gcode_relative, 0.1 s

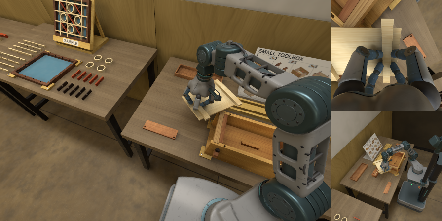R 472 219 998, 0 1 -100, -7 100 1, 32, tips 0 -25 156, 26 0 156, 0 26 157, -25 0 157. Base. Head 22 54. Camera 8 191 1544, 54 22 -81, 37 -93 0

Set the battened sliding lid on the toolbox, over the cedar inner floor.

G91 G1 X-4.4 Y-16.7 Z3.2 A0.1 B0.2 C-3.9 S17.0
